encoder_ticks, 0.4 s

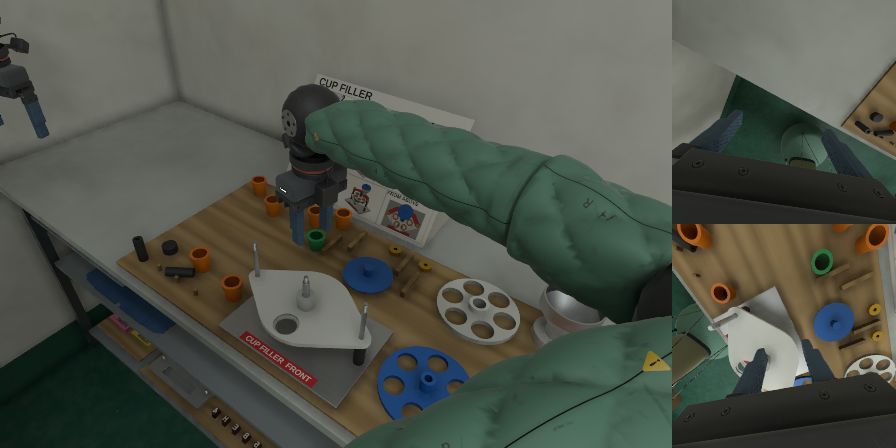R joints 119 51 -113 114 -74 83 -3, 697 -240 179, 0 0 -100, 88 -48 0, 48. L joints 114 64 -101 107 103 -97 43, 715 404 237, 0 0 -100, 0 -100 0, 110. Torso joints 526. Base. Camera 167 -450 647, 75 24 -62, 33 -94 4
3407,2633,757,3347,1209,2991,2010,48,3345,2778,903,3267,3219,942,2536,110,526,0,0,2048

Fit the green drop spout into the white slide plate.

3338,2535,741,3205,1192,2940,2068,54,3346,2779,904,3269,3220,941,2536,110,525,0,0,2048
